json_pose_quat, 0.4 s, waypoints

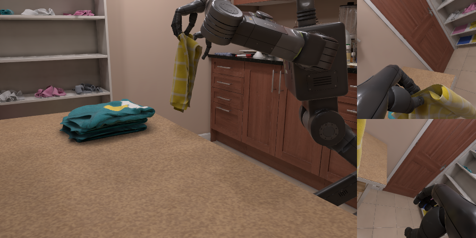R 478 -203 1023, 30 5 -95, 94 17 31, 52, tips 15 14 124, 21 80 125, 4 80 126, -13 80 121, -28 83 110. L 505 59 1108, 24 1 -97, -97 0 -24, 0, tips 15 -38 125, 19 -53 126, 4 -53 125, -12 -47 121, -28 -49 109. Base. Camera 309 1280 1122, 16 -95 -26, -99 -17 -1
{"right": {"position": [0.478, -0.203, 1.023], "rotation": [0.100, 0.634, 0.758, 0.119], "gripper": 0.052, "thumb": [0.015, 0.014, 0.124], "index": [0.021, 0.080, 0.125], "middle": [0.004, 0.080, 0.126], "ring": [-0.013, 0.080, 0.121], "little": [-0.028, 0.083, 0.110]}, "left": {"position": [0.505, 0.059, 1.108], "rotation": [0.088, -0.704, 0.700, -0.084], "gripper": 0.000, "thumb": [0.015, -0.038, 0.125], "index": [0.019, -0.053, 0.126], "middle": [0.004, -0.053, 0.125], "ring": [-0.012, -0.047, 0.121], "little": [-0.028, -0.049, 0.109]}, "base": [0.000, 0.000, 0.000]}

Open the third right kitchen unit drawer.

{"right": {"position": [0.478, -0.202, 1.023], "rotation": [0.099, 0.634, 0.758, 0.120]}, "left": {"position": [0.505, 0.061, 1.108], "rotation": [0.087, -0.704, 0.700, -0.085], "thumb": [0.018, -0.064, 0.115], "index": [0.019, -0.038, 0.120], "middle": [0.004, -0.047, 0.122], "ring": [-0.012, -0.045, 0.120]}, "base": [-0.001, -0.019, -0.061]}
